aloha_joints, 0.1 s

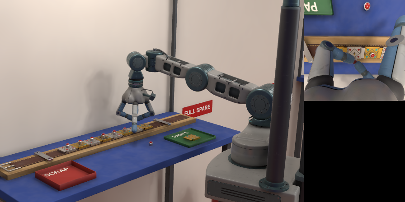R joints 86 -81 71 19 -45 90 13, 599 -154 54, 0 0 -100, 88 47 0, 8, tips 0 -13 127, 126 0 136, 0 14 127, -125 0 136. Torso joints 555. Base. Camera -378 1567 703, 45 -85 -27, -88 -47 2
[1.497, -1.420, 1.239, 0.324, -0.792, 1.575, 0.222, 0.05, 0.000, -0.013, 0.127, 0.126, 0.000, 0.136, 0.000, 0.014, 0.127, -0.125, 0.000, 0.136, 0.555, 0.000, 0.000, 0.000]

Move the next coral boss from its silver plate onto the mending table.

[1.513, -1.441, 1.227, 0.335, -0.787, 1.576, 0.241, 0.00, 0.000, -0.001, 0.115, 0.126, 0.000, 0.136, 0.000, -0.004, 0.108, -0.126, 0.000, 0.136, 0.555, 0.000, 0.000, 0.000]
